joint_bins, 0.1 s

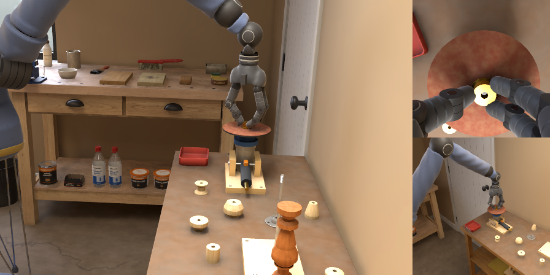R joints -14 148 -46 96 -16 48 -171, 486 -888 1054, 1 -1 -100, 27 -96 1, 14, tips 0 -18 176, 15 19 178, -15 17 177. Torso joints 579. Base. Camera -795 -1697 1504, 76 57 -32, 61 -79 4

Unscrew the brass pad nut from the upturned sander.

128 128 128 128 128 128 128 3 128 123 130 128 133 129 128 132 129 128 128 128 128
